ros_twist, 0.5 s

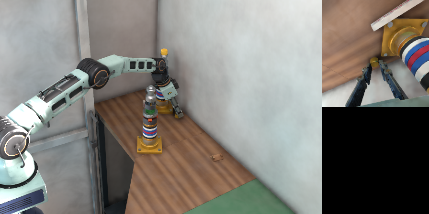R 801 173 33, 40 -12 -91, 27 96 -1, 28. Base. Camera -77 -1026 1092, 45 69 -57, 85 -52 4

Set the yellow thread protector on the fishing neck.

twist: {linear: {x: -0.068, y: -0.034, z: 0.155}, angular: {x: 0.00, y: 0.00, z: -0.02}}
gripper: {position: 0.016}
cmd_vel: {linear: {x: 0.000, y: 0.000}, angular: {z: 0.000}}
